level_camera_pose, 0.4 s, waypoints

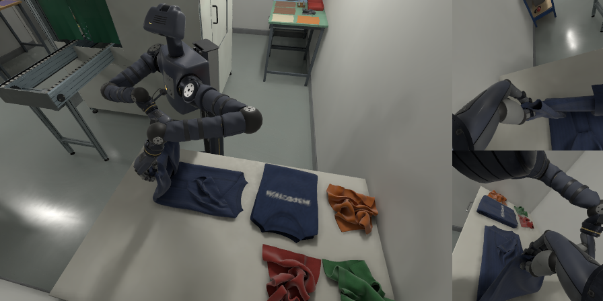R -251 704 708, 23 95 -21, 71 -31 -64, 3, tips 13 34 126, 22 53 126, 3 52 126, -13 49 122, -28 49 110. L -294 704 502, 17 98 4, 95 -18 27, 0, tips 17 -38 126, 23 -53 126, 9 -53 128, -13 -47 122, -28 -48 109. Base. Camera 1767, -1 75 66, 100 1 0
R437676427523595479571469436003t500500500i500500500m500500500r500500500l500500500 L426676376517598504595482527000t500500500i500500500m500500500r500500500l500500500 B500500500

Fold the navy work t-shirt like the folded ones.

R434676427522595478568469434000t506541480i497478490m502489494r501494497l500501500 L421676375517598504595482524000t503462481i496522490m496514492 B497500521
